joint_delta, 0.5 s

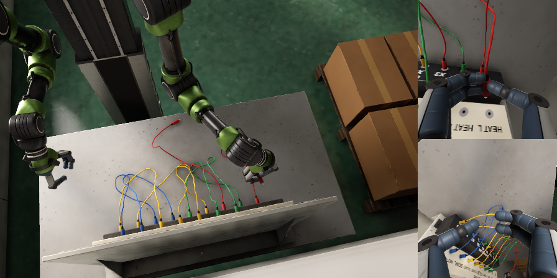R joints 3 -35 141 0 -63 -158, 320 -200 1064, 9 24 -97, -94 34 -1, 24, tips 0 -21 129, 12 20 131, -12 20 130. L joints 25 -1 107 -35 -81 -109, 450 459 1015, 19 4 -98, -8 100 3, 3, tips 0 8 127, 12 -11 130, -12 -13 131. Torso joints 807. Base. Camera 724 216 2153, -37 7 -93, 19 98 0

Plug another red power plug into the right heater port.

R500500500501500500501t500499500i500500500m500500500 L432552433520534467497t500489494i500511494m500514492 B500500500
